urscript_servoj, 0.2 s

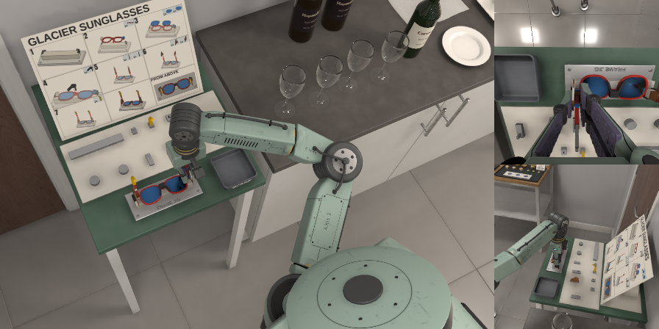R joints 61 107 -74 107 111 -100 61, 674 -32 65, 0 0 -100, 18 98 0, 11. Torso joints 593. Camera 149 320 1372, 31 -34 -89, -61 -79 9
servoj([1.0575, 1.8628, -1.2967, 1.8613, 1.9352, -1.7399, 1.0596])
rq_move(232)
set_torso([0.593])

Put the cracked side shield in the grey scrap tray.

servoj([1.0573, 1.8678, -1.2884, 1.8568, 1.9404, -1.7461, 1.0586])
rq_move(255)
